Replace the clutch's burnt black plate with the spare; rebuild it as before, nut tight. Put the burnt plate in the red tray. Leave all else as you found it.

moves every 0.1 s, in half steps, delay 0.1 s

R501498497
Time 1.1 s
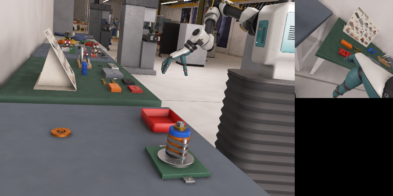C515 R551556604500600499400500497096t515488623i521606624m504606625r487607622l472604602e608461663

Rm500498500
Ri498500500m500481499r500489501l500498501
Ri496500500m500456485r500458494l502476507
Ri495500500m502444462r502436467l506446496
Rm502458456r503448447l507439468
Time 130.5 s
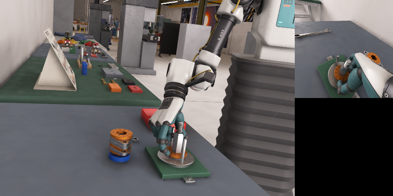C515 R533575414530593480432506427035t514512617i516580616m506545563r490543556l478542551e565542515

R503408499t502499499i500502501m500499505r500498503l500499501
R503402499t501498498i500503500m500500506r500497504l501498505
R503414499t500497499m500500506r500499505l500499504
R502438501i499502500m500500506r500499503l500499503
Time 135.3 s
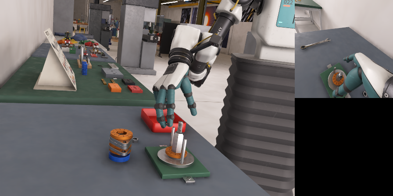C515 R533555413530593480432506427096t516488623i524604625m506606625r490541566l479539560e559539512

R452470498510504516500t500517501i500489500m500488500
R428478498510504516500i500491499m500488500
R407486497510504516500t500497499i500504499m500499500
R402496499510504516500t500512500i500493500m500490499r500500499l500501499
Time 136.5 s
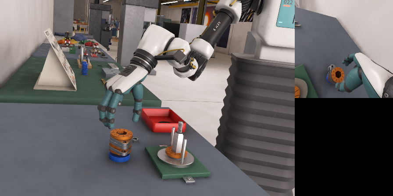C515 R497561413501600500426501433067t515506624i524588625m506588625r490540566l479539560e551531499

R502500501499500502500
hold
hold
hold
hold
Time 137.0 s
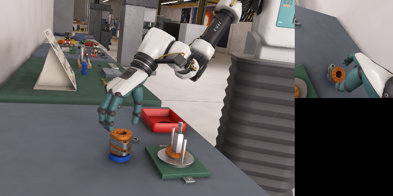C515 R497562413500600500426500433067t515506624i524588625m506588625r490540566l479539560e552531499

hold
R503496503
hold
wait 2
R503506503500502500500
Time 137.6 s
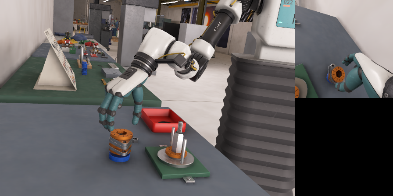C515 R497562413500600500426500433067t515506624i524588625m506588625r490540566l479539560e552531499

R503518503
R503528503500502500500
R504528502
R504526502
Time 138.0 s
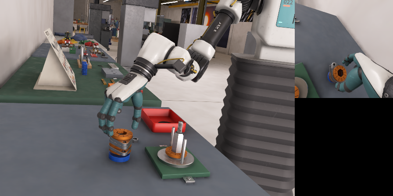C515 R497566413500600500425500434067t515506624i524588625m506588625r490540566l479539560e553532500

R504522502
R502512501
hold
R502498501
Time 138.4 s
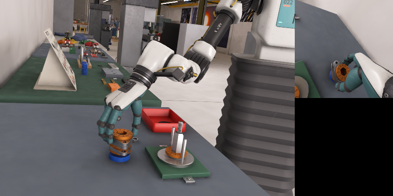C515 R497571413500600500425500434067t515506624i524588625m506588625r490540566l479539560e554533500

hold
Rt500505500i500495500m500495500
hold
Ri500495500m500495500
Rt500504500i500495500m500495500
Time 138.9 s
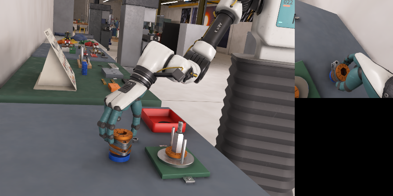C515 R497571413500600500425500434058t515510624i524583625m506583625r490540566l479539560e554533500

Rt500504500i500495500m500495500
Rt500504500i501500500m500495500
Ri500499500m500499500l500500499
Rt500511499i499495500m500495499r500500497l500500498
Rt501519497i499490499m500492498l501500497
Rt501520497i499489499m500490498r500500497
Rt501521496i499488498m500488497r500500497l501501497
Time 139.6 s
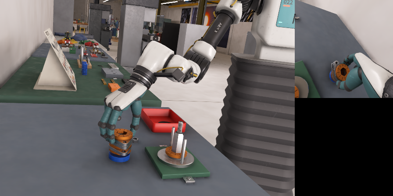C515 R497571413500600500425500434052t515514624i524581626m506580625r490540564l479540558e554533500

Rr500500497
Rr500500497l500500498
Rt502521497r500500497l500500498
hold
Rr500501497l500501498
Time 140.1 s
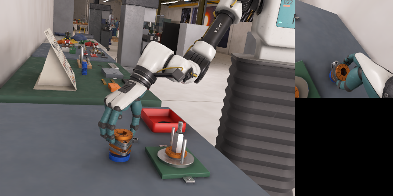C515 R497571413500600500425500434051t515514624i524580625m506580625r490540560l479540554e554533500

R504492502
R504488502l500501498
R502484501
R502480501r499501499
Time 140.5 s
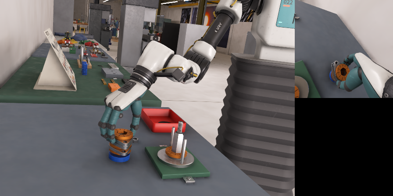C515 R498570413500600500425500434052t515514624i524580625m506579625r490541557l478541552e554533500

hold
hold
R501492503i499489499r500501499l500500499
hold
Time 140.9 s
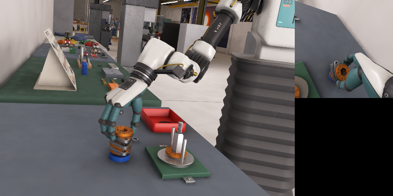C515 R497569413500600500425500434052t515513624i524580625m506579625r490542557l478542552e554533500

hold
hold
R504482502
R504466500
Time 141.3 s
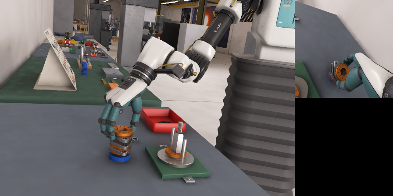C515 R497568413500600500425500434051t515513624i524580625m506579625r490542556l478542551e553533500

R509444500
R517432501
R535428501500502500500
R555432501
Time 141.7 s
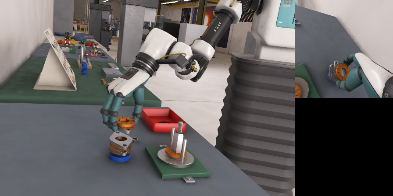C515 R499559413500600500425500434051t515513624i524580625m506579625r490542556l478542551e552532499

R581446500
R601460500
R615480499502502501500
R612494500
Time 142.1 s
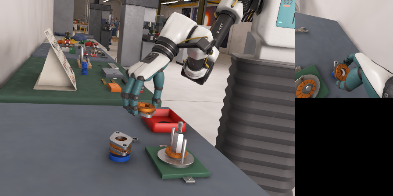C515 R512551413500600500424500434051t515513624i524580625m506579625r490542556l478542551e559535497

R594508501
R572518502
R543526502
R523534502
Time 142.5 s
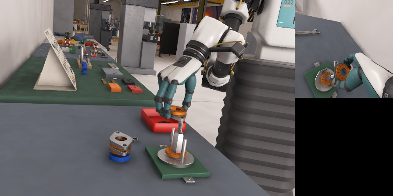C515 R531553413499600501424500435052t515513624i524580625m506579625r490542556l478542551e578540495

R511536500
R506530501
R504518502
hold
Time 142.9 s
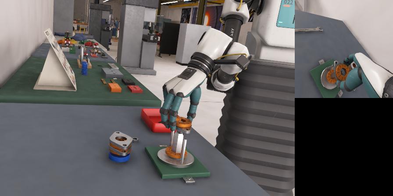C515 R533560413500600501424500435052t515513624i524580625m506579625r490542556l478542551e580541498

hold
hold
R502496501
R502498501498502499500
R502500501
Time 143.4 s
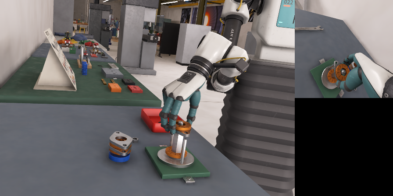C515 R533561413500600501424500435052t515513624i524580625m506579625r490542556l478542551e580541498

R502504501
R504506502
R504508502
R504508502
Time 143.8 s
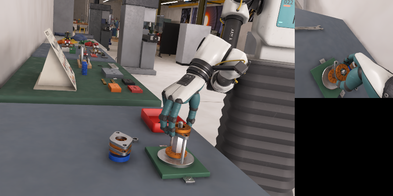C515 R533563413500600500423500436052t515513624i524580625m506579625r490542556l478542551e580542498

R502508501
R501508503
R502508501
R502506501
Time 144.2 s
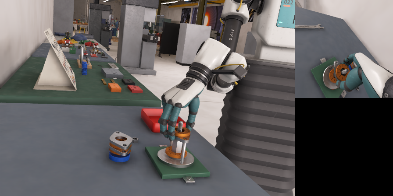C515 R533565413500600500423500436051t515513624i524580625m506579625r490542556l478542551e581542499

R502508501
R501508503
R501508503
R502506501
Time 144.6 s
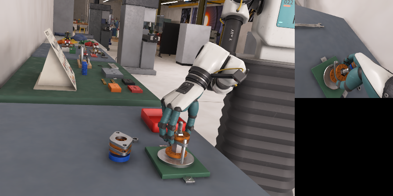C515 R533568413500600500423500436051t515513624i524580625m506579625r490542556l478542551e581542500

R502508501
R502508501t503522496i498489499m500490498r500501500
R502508501
R502508501
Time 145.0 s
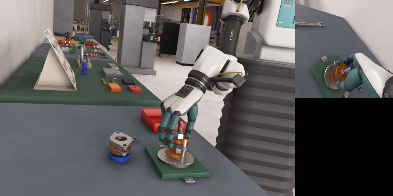C515 R533570413500600500423500436051t515513624i524580625m506579625r490543556l478542551e581543501

R502508501
R502508501
R502506501
R502508501
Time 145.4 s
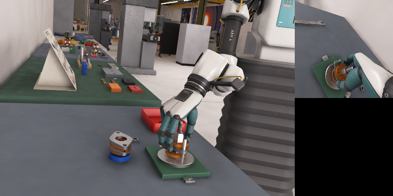C515 R533573413500600500423500436052t516513624i524580625m506579625r490543556l478542551e581543501

R502508501
R502508501
R502506501
R502502501
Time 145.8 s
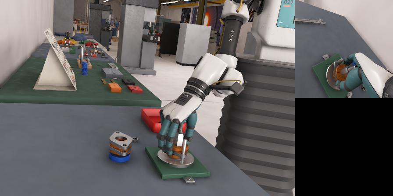C515 R533575413500600500423500436052t516513624i524580625m506579625r490543556l478542551e581543502

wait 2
R502498501t501515498i499492499m500493499
Rt500504500i500498500m500498500
Rt500499500i500501500m500501500
Rt500497500i500504500m500503500
Rt500495500i500505500m500506500
Rt500493500i500508500m500509500r500500503l500499501
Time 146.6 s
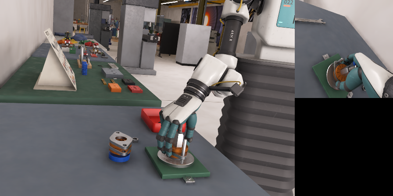C515 R533575413500600500423500436057t516510624i524582626m506581625r490543556l478542551e582543502

Rt500495500i500505500m500506500r500498506l501498505
Rt500498500i500502500r500498504l500499504
R504494502r500498506l501499506
R504480502t499501500r500499505
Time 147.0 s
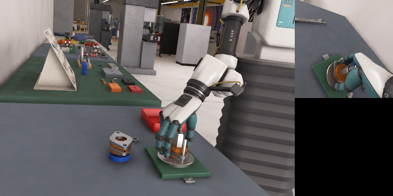C515 R533575413500600500423500436068t516505624i524588626m506588626r490541561l478540555e582543502

R502462501l501499504
R502442501l500500502
R502432501
R502426501
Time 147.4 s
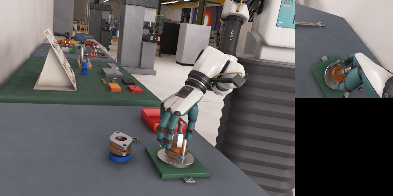C515 R533567413500600500423500436068t515506624i524588626m506588626r490541566l479539559e581542500

R500426500
R496432500
R482440501
R453454501500498500500
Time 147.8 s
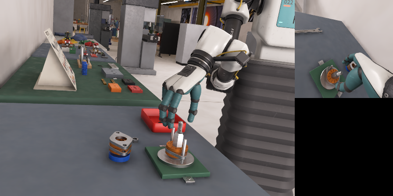C515 R532555413500600500423500436068t515506624i524588626m506588626r490541566l478539559e579541497

R425466501
R403482502
R396494501500498500500
R396512501
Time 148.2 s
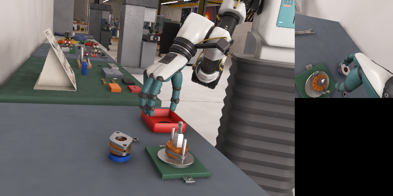C515 R517550413500600500424500435068t515506624i524588626m506588626r490541566l478539559e566537496

R405528501
R425548501499498502500
R449560501
R475560502499498502500
